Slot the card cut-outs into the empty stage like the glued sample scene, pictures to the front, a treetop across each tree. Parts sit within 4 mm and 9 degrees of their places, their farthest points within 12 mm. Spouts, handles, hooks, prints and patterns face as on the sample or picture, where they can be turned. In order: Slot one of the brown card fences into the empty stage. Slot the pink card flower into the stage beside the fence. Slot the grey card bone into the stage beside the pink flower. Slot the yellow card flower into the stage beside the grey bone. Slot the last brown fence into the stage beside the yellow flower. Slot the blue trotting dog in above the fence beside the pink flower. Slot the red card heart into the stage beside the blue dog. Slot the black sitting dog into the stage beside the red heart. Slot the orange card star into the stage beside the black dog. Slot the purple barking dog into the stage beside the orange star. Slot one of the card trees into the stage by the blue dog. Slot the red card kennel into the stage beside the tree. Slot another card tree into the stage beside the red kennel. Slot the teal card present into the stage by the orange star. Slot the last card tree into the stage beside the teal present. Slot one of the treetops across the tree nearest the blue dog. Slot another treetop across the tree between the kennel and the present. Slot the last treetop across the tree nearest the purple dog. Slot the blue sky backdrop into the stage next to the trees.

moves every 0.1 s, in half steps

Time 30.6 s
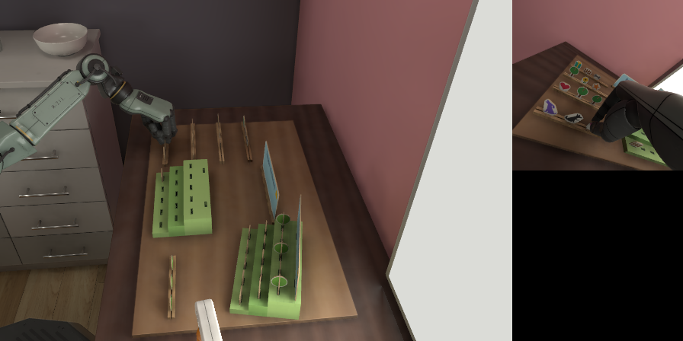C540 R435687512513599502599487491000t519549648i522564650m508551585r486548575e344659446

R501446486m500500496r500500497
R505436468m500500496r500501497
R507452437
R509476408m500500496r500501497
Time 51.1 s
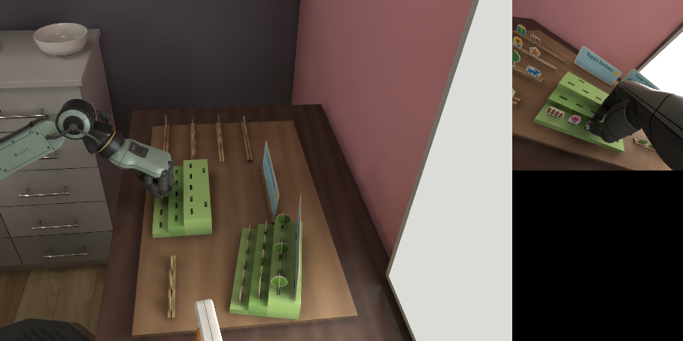C540 R442687456513599502599487493000t520547648i523563650m508554576r486552567e326660429

R501504498
hold
hold
hold
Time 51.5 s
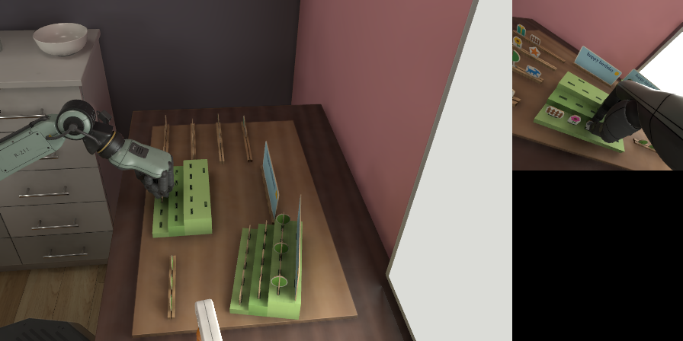C540 R442688456513599502599487493000t520547648i523563650m508554576r486552567e326660429

R500498500
R497496500
R499496502
hold
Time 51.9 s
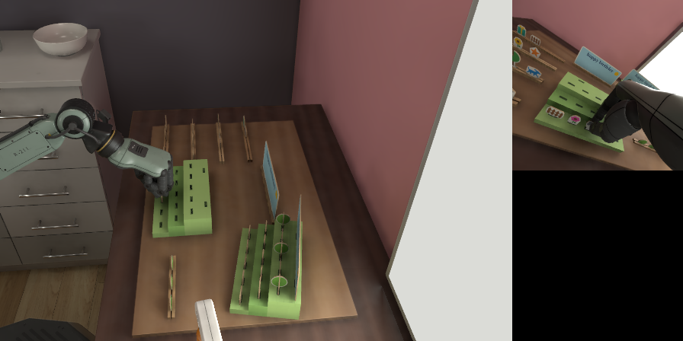C540 R442687456513599502599487493000t520547648i523563650m508554576r486552567e326660429

hold
hold
R500508500
R497514500
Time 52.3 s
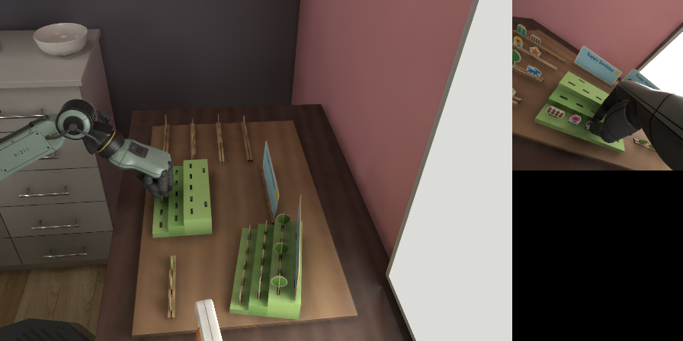C540 R442688456513599502599487493000t520547648i523563650m508554576r486552567e326660429

R497510500
Rt503512496
hold
hold
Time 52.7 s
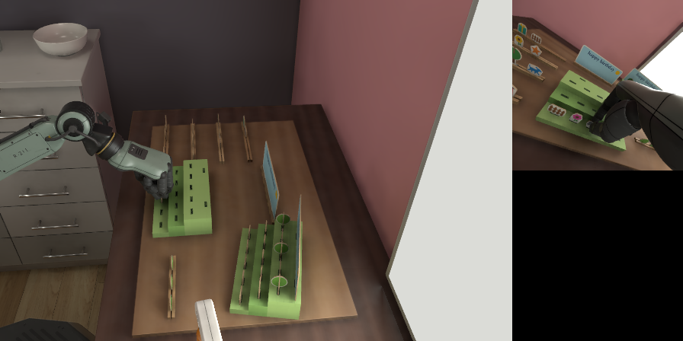C540 R442689456513599502599487493000t521548648i523563650m508554576r486552567e325660429

R500502500t501506498i500494498
R500504500t499500500i500499500
Rt500499500i500501500
hold
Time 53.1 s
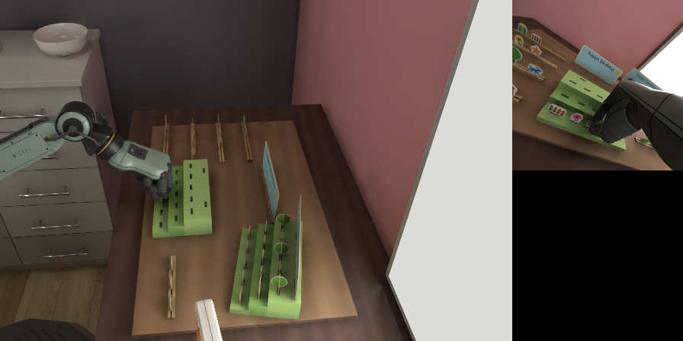C540 R441689456513599502599487493000t520546648i523563650m508554576r486552567e325660429

Rt500499500i500501500
R498502499i500502500
R496500499t500495500i499507500m500500501r500500501
R497494500t500494500i498509500m500499506r500498505
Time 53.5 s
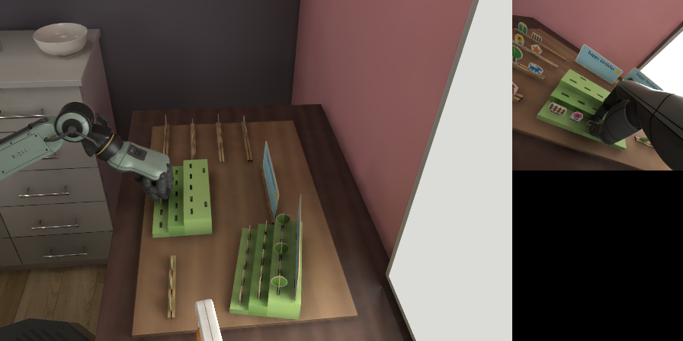C540 R441689456513599502599487493000t520543648i523566650m508554577r486552568e324660429

R499480502t500495500i498508500m500498509r500499506
R502464504t500499500i498508500m500499504r500499506
R511456524i499504500m500498505r500499506
R523456549i500500501m500499504r500499505
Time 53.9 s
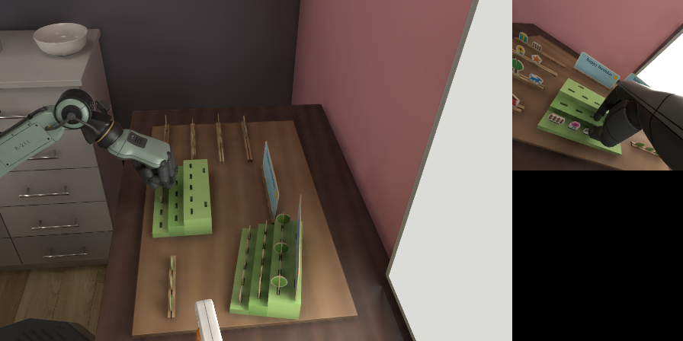C540 R442681460513599502599487493003t520540648i521574650m508552584r486550576e328660430

R533470574i500498501m500500506r500498505
R539488592m500500503
R544498599500502500500m500501502
R544500599
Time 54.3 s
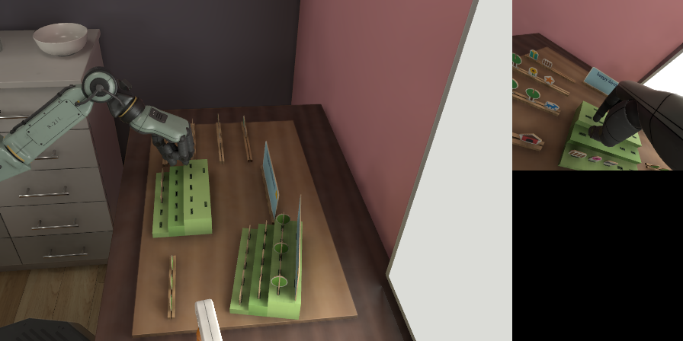C540 R452679480513599501599487492002t520541648i521572651m508552589r486548579e343660437

R541498599
R543498598
R543500598
R543500598
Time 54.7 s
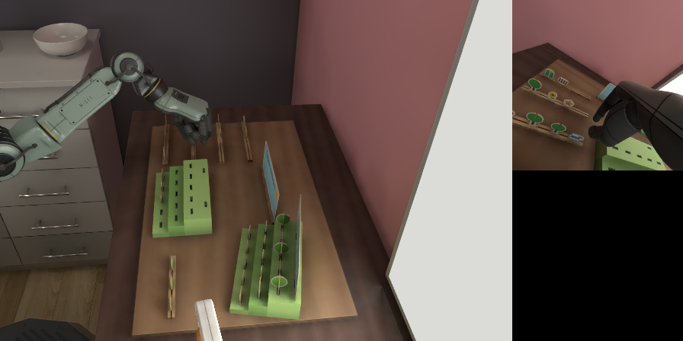C540 R461679502513599501599487492002t520541648i521572651m508552589r486548580e357656449

R543498598
R543500598
R539506587501502498500
R533514572
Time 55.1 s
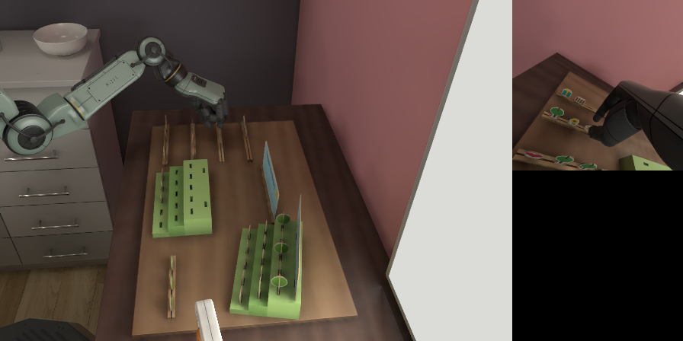C540 R470680522513599501599487491002t520541648i521572651m508552589r486548580e369648463

R521522545
R511524521
R503516505
hold
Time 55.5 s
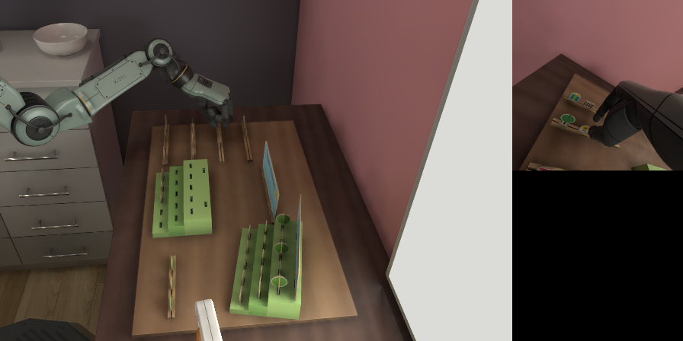C540 R472683527513599501599487491002t520541648i521572651m508552589r486548580e372645467

hold
hold
R501514508t500501500i501497500
R500526516t500504500i501494500
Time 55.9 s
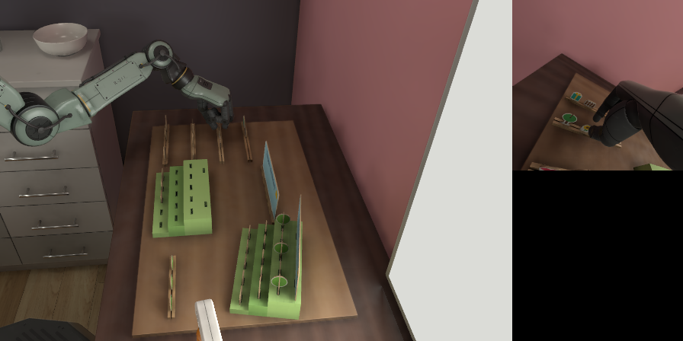C540 R473685528513599502599487491001t520541648i522571651m508552589r486548580e372645467

R498524512i501494500
R499516504t499504500i500493500
Rt499504500
hold
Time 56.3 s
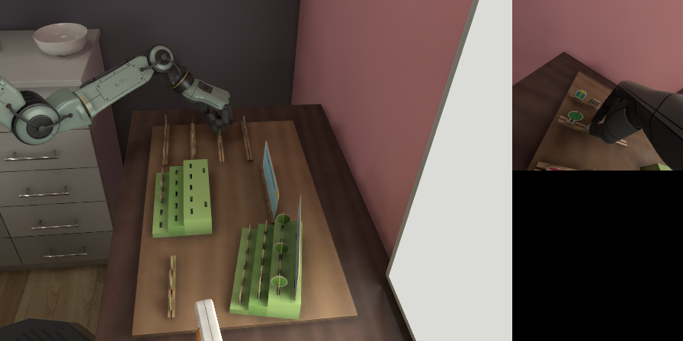C540 R472688529514599502599487491000t519545649i522564651m508552589r486548580e372645468

Rt501500500
Rt501504499i501493498r500500499
Rt501509497i502489496m500500496r500500497
R500498500t501513496i502486495r500500496
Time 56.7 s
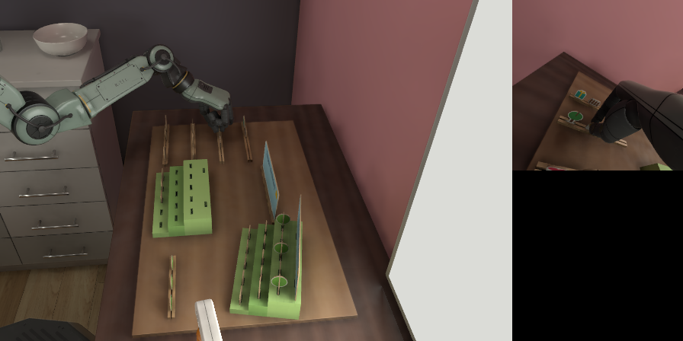C540 R472688529514599502599487491000t520546649i522562650m508552587r486548578e372645468

R500486500i502488495
R500468497t501513496i502488496m500500496r500500497
R496446489m500500496r500500497
R490434474r500500497
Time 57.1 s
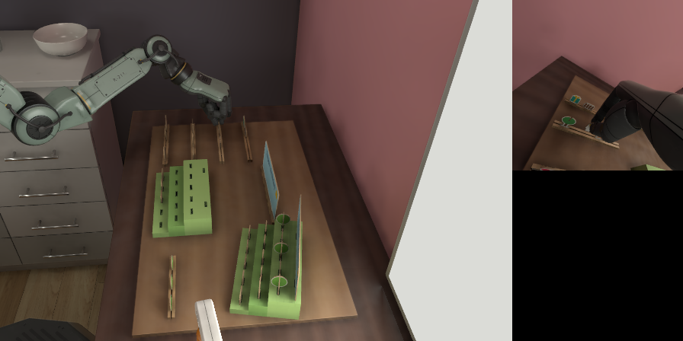C540 R472679527514599502599486491000t519546649i522562650m508552582r486548574e372645468

R479448445m500500496r500501497
R471472418r500501497
R466492404
R466498401m500501497r500501497
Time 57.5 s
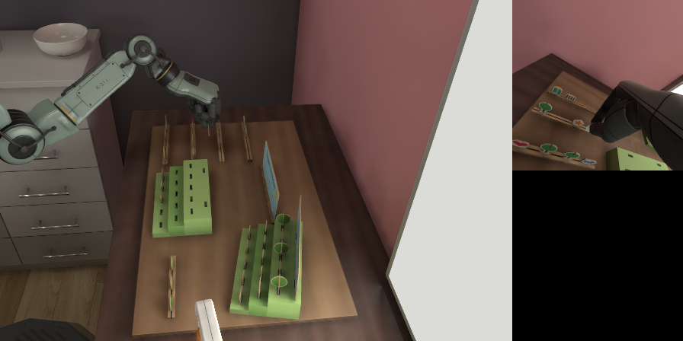C540 R465674509514599502599486491000t519546649i522561650m508553579r486549570e365651458

R466502401
R464502400
R464502400m500501498r500502498
R466502401499498502500
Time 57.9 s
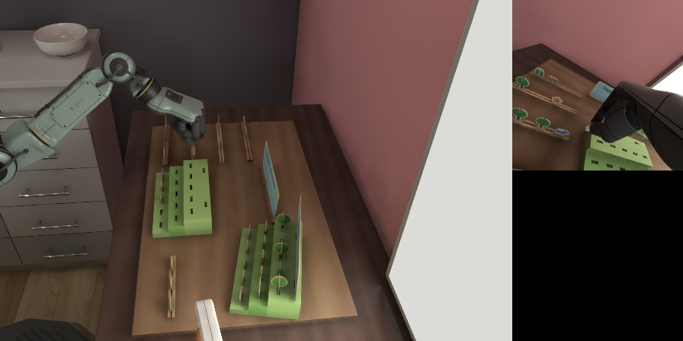C540 R457674488514599502599486491000t519546649i522561650m508554576r486551568e354657445

R466502401
R465502403
R465502403
R465502403
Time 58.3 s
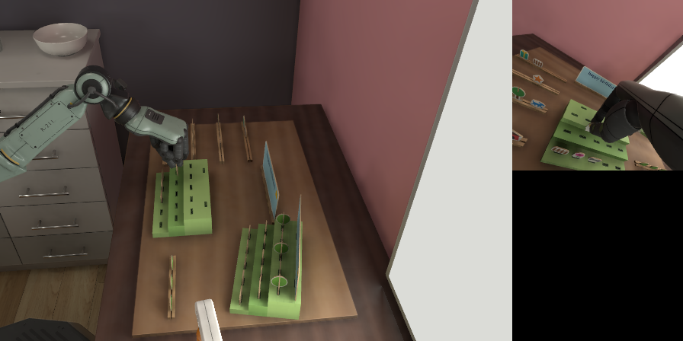C540 R449674466513599502599487492000t519546649i522561650m508554575r486552567e342660435

R465502403
R468508408
R475528429
R482546452
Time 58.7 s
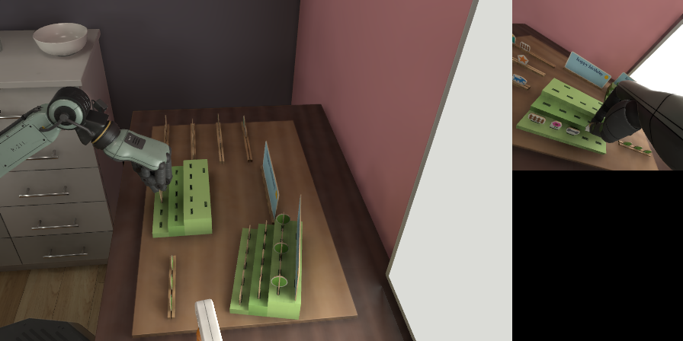C540 R442678448513599502599487492000t519546649i522561650m508554575r486552567e329660430

R491546475
R498534493
R500520500
hold
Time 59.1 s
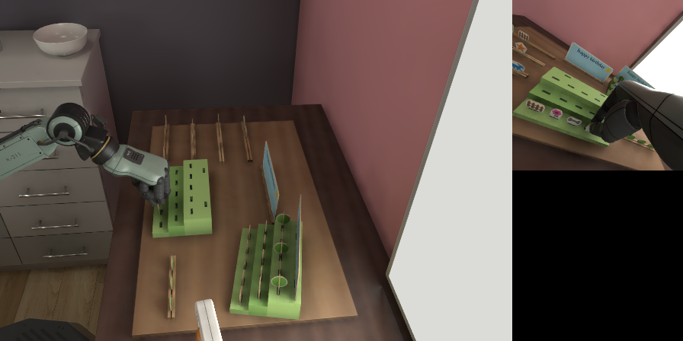C540 R442684446513599502599487492000t519546649i522561650m508554575r486552567e324660430

Rt502513495
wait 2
R504500501500502500500
R507502501500504500500
R504502501500504500500
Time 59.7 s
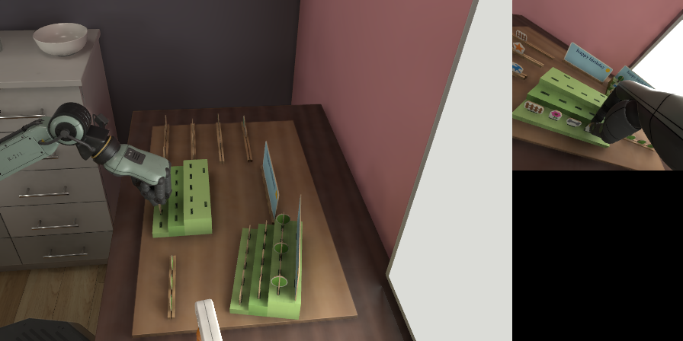C540 R443684446513599502599487490000t519546648i523561650m508554575r486552567e325660430

hold
hold
R501504498
R502508497
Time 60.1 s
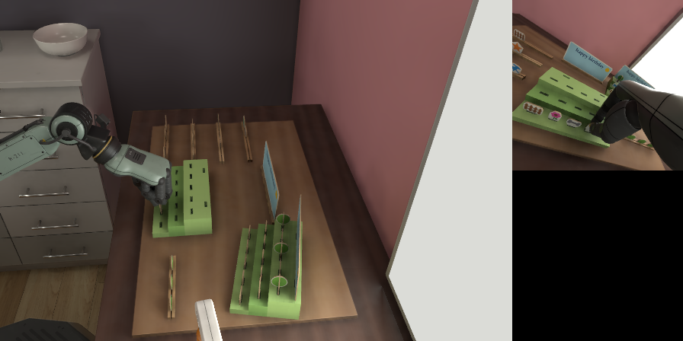C540 R443685446513599501599487490000t519546648i523561650m508554575r486552567e325660430

hold
R501506498
hold
hold
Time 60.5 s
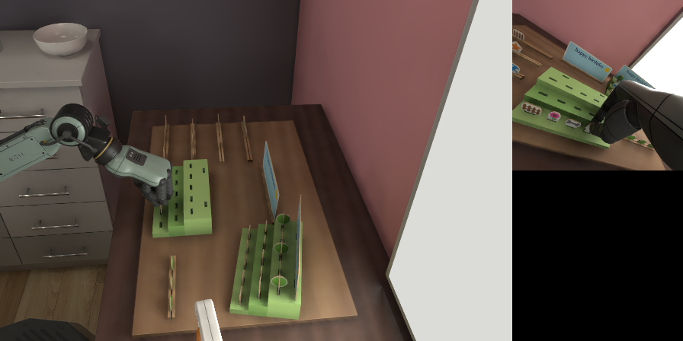C540 R443685446514599502599487490000t519546648i523561650m508554575r486552567e325660430

R496500502
R493496502
R496496502
hold
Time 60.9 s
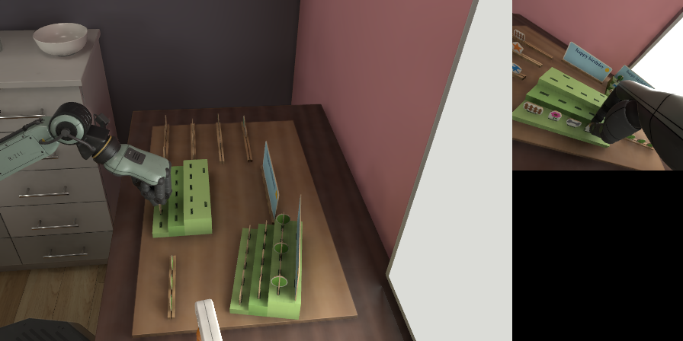C540 R443684446513599501599487489000t519546648i523561650m508554575r486552567e325660430

hold
hold
R503504500
R503506500
R503504500
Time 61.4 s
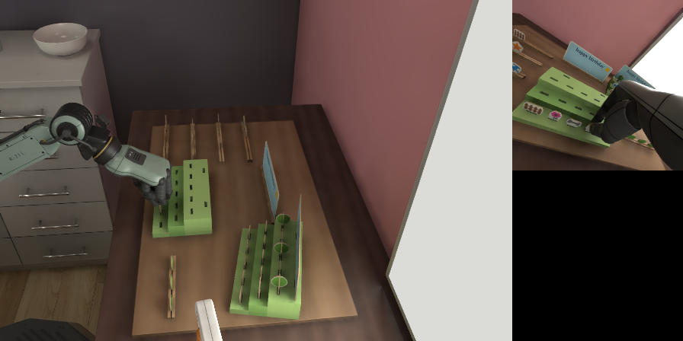C540 R443685446513599501599487490000t519546648i523561650m508554575r486552567e325660430

hold
hold
hold
R497506500t503513496i502490497
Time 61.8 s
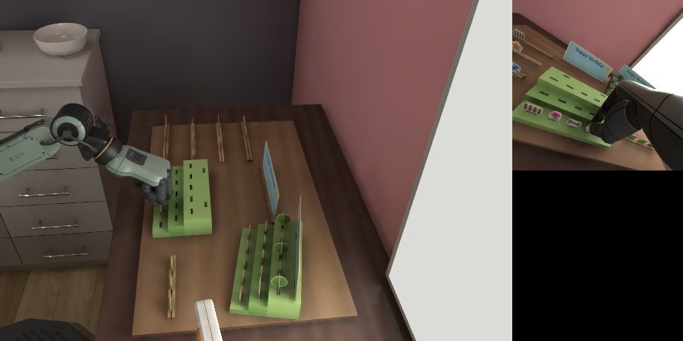C540 R443685446513599501599487490000t519546648i523561650m508554575r486552567e325660430

R497512500
R499510502
R500504500
hold
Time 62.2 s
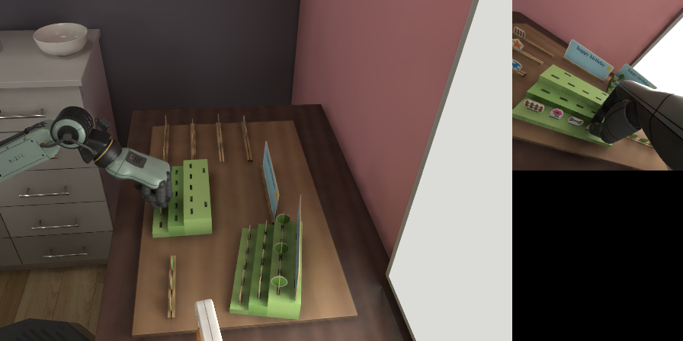C540 R443687446513599501599487490000t520546649i523561650m508554575r486552567e324660430

hold
Rt502511497i501493498
R500502500t501504499i500498499
Rt500499500i500501500
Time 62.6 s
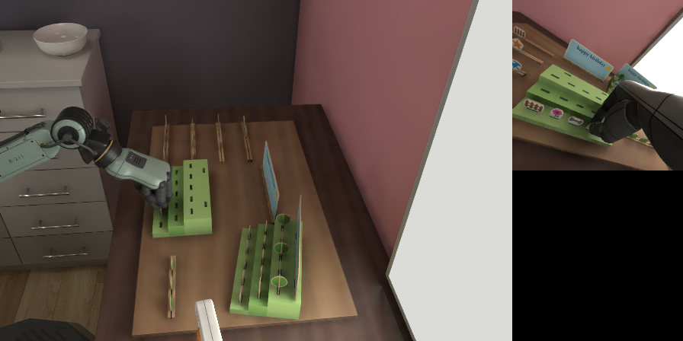C540 R443687446513599501599487490000t520546649i523562650m508554575r486552567e324660430

hold
Rt500498500i500499500
Rt500499500i500500501
R497498500t500497500i499502501
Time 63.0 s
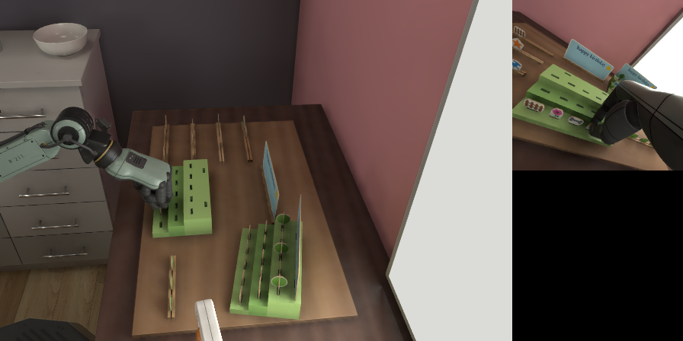C540 R443687446513599501599487490000t520543649i523563651m508554575r486552567e324660430

R497494500t500493500i499507501m500499504r500498504
R500482500t500493500i498513501m500498508r500497507
R502470504t500496500i499508500m500499510r500497509
R514464524t500499500i499503499m500499509r500498507
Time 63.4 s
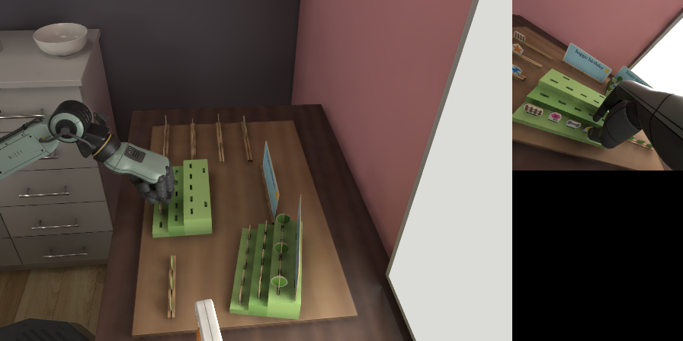C540 R443683447513599501599487489007t519537649i521573651m508553584r486549575e325660430

R527466547t500502500m500500503r500500505
R541478568t500503500m499500503r500500503
R549492583t500503500m499500503r500500502
R553498591500498500500
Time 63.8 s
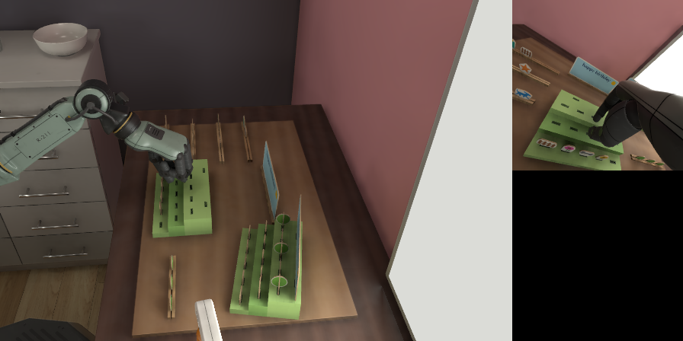C540 R453679463513599501599487490003t520540649i521572650m508552589r486548579e339660433

R552498589r500500501
R550498588
R552498589
R552500589
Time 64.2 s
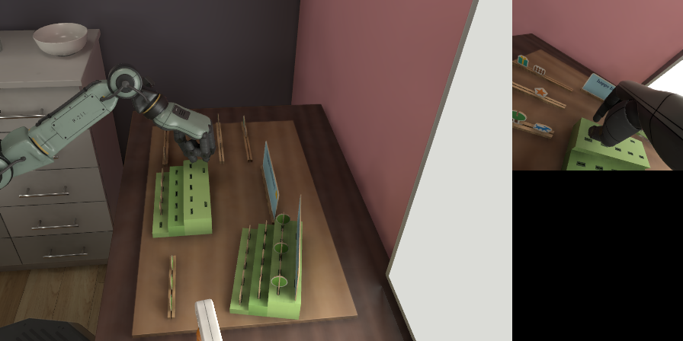C540 R464679483513599501599487490003t520540649i521572650m508552590r486548580e354657442

R552500589
R551498587
R551498587
R550500588
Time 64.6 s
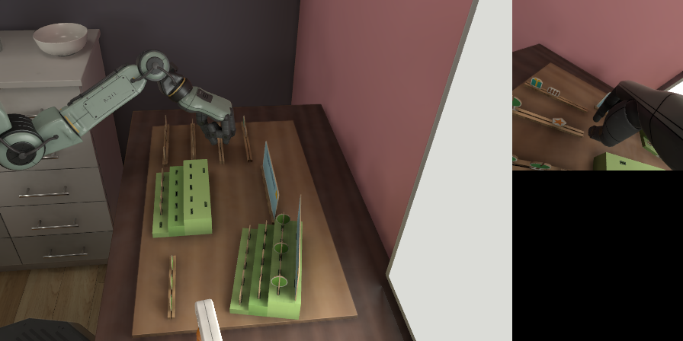C540 R476678502513599501599487490003t520540649i521572650m508552590r486548580e368651454

R552500589
R553500588501498498500
R551502587
R546512574
